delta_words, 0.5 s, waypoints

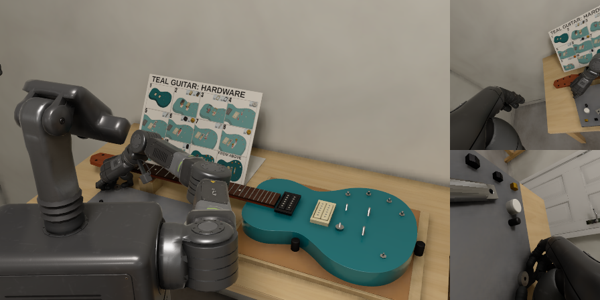R -359 819 1164, -12 90 41, -96 0 -28, 17, tips 17 24 106, 17 70 107, 7 43 74, -10 40 66, -22 39 59. L -529 357 921, 1 100 1, -1 1 -100, 96, tips 15 12 123, 21 -106 124, 4 -106 125, -13 -107 122, -28 -104 102. Base. Camera 817, -1 51 86, 100 2 0

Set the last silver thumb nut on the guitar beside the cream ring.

R right 1 down 1 tipaway 0 close 9t500505500i501493501m500500500r500500500l500500500 L right 0 tipaway 0 B500500500
